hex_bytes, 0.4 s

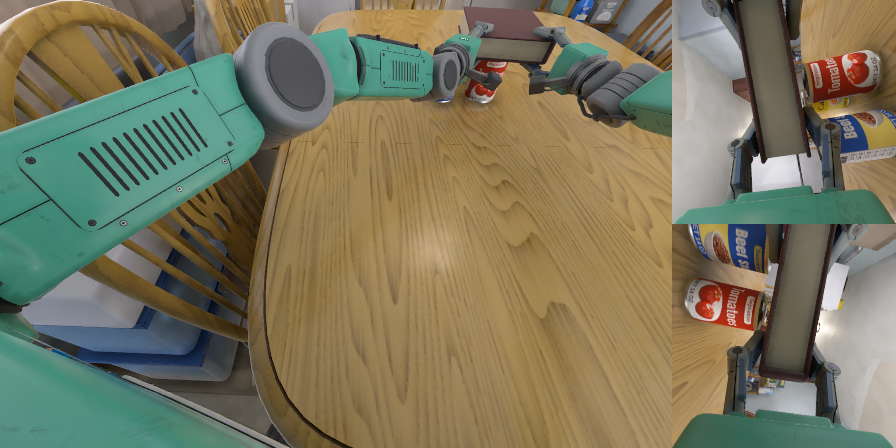R 415 231 669, -26 0 97, 0 -100 0, 45. L 310 231 692, 65 -1 76, 1 100 0, 45. Base. Head 20 50. Camera 1147, 0 77 64, 100 0 0

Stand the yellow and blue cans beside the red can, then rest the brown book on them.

8017A07FF800800800B288008617FF800800800B25800800800800800
